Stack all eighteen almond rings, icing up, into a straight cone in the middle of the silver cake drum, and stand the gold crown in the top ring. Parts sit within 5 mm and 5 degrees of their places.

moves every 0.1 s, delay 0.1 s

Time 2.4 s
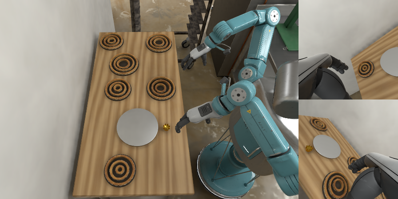C558 R561706433500600500402500478096t515488623i521606624m504606625e648663473 L541672331500600500598500522096t515512623i521394624m504394625e604652281

hold
B501497500
B502490501
B504480502
B507470503
B510461504
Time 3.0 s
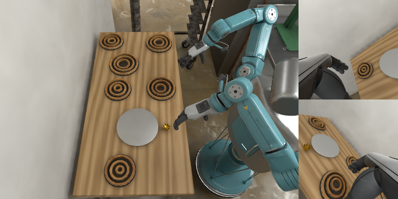C558 R558706438500600500403500477096t515488623i521606624m504606625e646663477 L538672335500600500597500522096t515512623i521394624m504394625e602652285

B511454505
B512447506
B514442506
B515438507
B516436507
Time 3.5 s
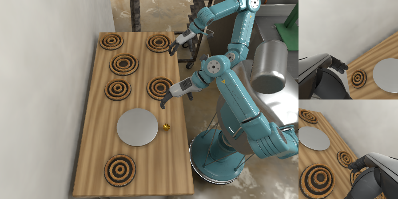C558 R543706462500600500403500475096t515488623i521606624m504606625e631663501 L526672359500600500597500524096t515512623i521394624m504394625e592652308

B516435507
B515435507
B514438507
B514442506
B513447505
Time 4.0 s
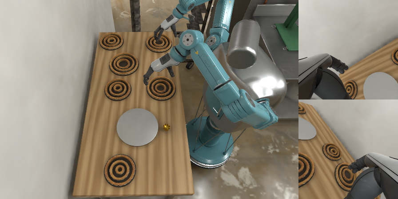C558 R524706491500600500404500473096t515488623i521606624m504606625e611663533 L510672388500600500596500527096t515512623i521394624m504394625e577652338

B511453505
B509460505
B507469503
B505479502
B503488501
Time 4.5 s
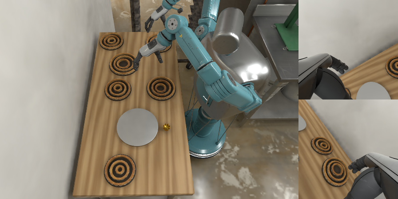C558 R512706510500600500404500471096t515488623i521606624m504606625e597663554 L499672406500600500596500529096t515512623i521394624m504394625e566652359

hold
hold
hold
hold
hold
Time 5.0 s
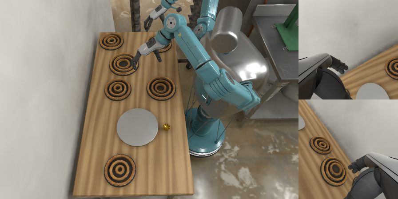C558 R511706510500600500404500471096t515488623i521606624m504606625e595663557 L498672407500600500596500529096t515512623i521394624m504394625e565652362

hold
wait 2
R499501501
R498502503499501499500e497505504
R496505506497503499500e494512509
R493509510495505498500e491519514
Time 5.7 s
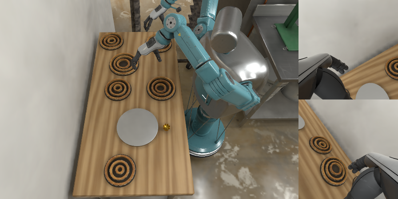C558 R511707511501600499404500472096t515488623i521606624m504606625e595663557 L498672407500600500596500529096t515512623i521394624m504394625e564652362

R490513512494507497500e486524516
R487517512494508496500e481530518
R483521510494508496500e475535518
R480526508495509495500e469539517
R477530504495510494500e463540513
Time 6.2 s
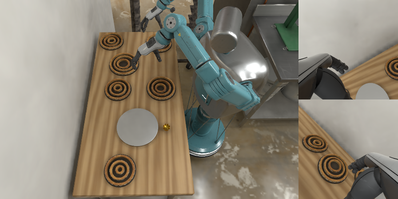C558 R505714516505599488401503483096t515488623i521606624m504606625e587677566 L498672407500600500596500529096t515512623i521394624m504394625e564652362

R474531498496510494500e458540508
R471531491498509495500e453538502
R470530484501509495500e449536497
R469528478503509496500e446531490
R469524474505508498500e445526484
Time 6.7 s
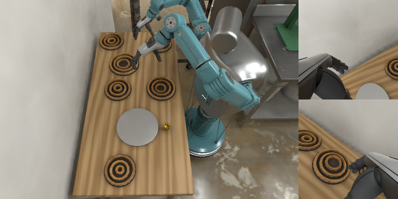C558 R492730514513597481401513500096t515488623i521606624m504606625e564697569 L498672407500600500596500529096t515512623i521394624m504394625e565652362

R470519471506508500500e448520479
R472512469507507502500e453512477
R475507469508506504500e457506474
R478503471508506506500e463502474
R481500474507505506500e469499475
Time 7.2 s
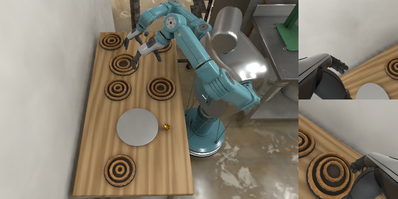C558 R477739500511599490402512514096t515488623i521606624m504606625e538706558 L498672407500600500596500529096t515512623i521394624m504394625e564653362

R485497478506504506500e475498478
R489497482505504506500e481497482
R493497488503503505500
R496498494
R499499498501500501500
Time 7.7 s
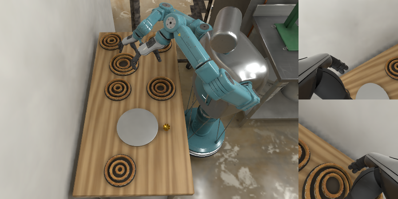C558 R469738489501600499403501523096t515488623i521606624m504606625e526705548 L498672407500600500596500529096t515512623i521394624m504394625e564652362

hold
hold
R503499499500502501500t500501500i500499500m500499500
R507499498500505501500t500506501i500494501m500493500
R512508496501509502500t500511501i500489501m500488500
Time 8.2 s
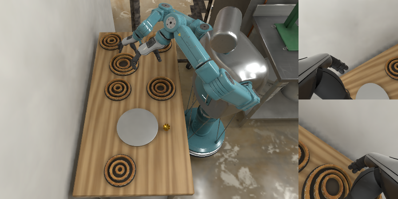C558 R469737489499600500403499524096t515488623i521605624m504606625e525705547 L498672407500600500596500529096t515512623i521394624m504394625e564652362

R515520495501512503500t500515501i500486501m500488500
R517533495501512504500t500513500i500488500m500488500
R516542495501511504500t500512500i500489500m500488500
R513545496501509503500t500512500i500489500m500488500
R508542497501506501500t500514500i500488500m500488500e498515496
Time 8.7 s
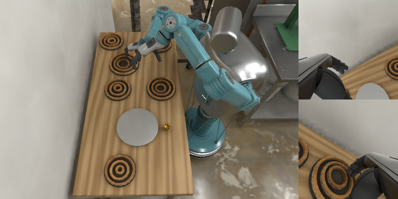C558 R476749486494600502409493542067t515506624i521587625m504589625e523710545 L498672407500600500596500529096t515512623i521394624m504394625e564652362

R504533499t500512500i500488500m500488500e499509496
R502522499500501500500t500510500i500488500m500488500
R501511500t500509500i500489500m500488500
R500504500t500507500i500494500m500495500
Rt500503500i500496500m500496500
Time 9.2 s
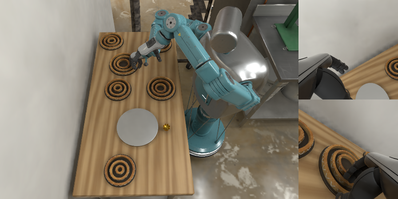C558 R478764486493600504412492547032t515523624i521569626m504570625e523716543 L498672407500600500596500529096t515512623i521394624m504394625e565652362

Rt500499500m500499500
Rt500504499i500496499m500497499
R501503500t500502500i500499500m500499500
R502508499501501501500t500507499i500496499m500498499
R502511499t500500501i500502500m500500501
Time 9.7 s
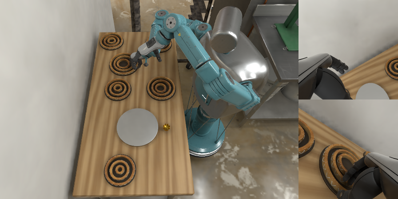C558 R478765486493600504412492547022t515528624i521564625m504566625e523716543 L498672407500600500596500529096t515512623i521394624m504394625e565652362

R501511499t500499500
R500509500m500501500
R499508500
R499505500
R500504500
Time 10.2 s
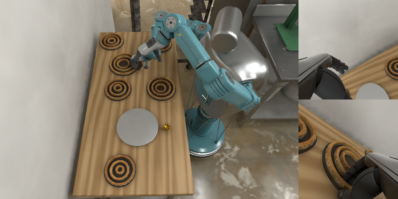C558 R479770485492600504412491547023t515528624i521566625m504565625e523718542 L498672407500600500596500529096t515512623i521394624m504394625e565652362

Rm500501501
hold
hold
R502502499501500502500t500504500i500496500m500496500
R504502498502500504500
R504501498502500504500t500504500i500496500m500499500
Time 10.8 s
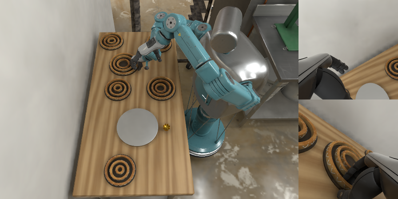C558 R479770485489599506413488547020t515529624i521564625m504565625e523719542 L498672407500600500596500529096t515512623i521394624m504394625e565652362

R504500498502500503500t500503500i500496500m500502500
R502500499501500502500t500503500i500496500
Rt500503500i500499500
Rt500503500i500501500
Rt500499500i500499500
Rt500505498i500494498m500497499
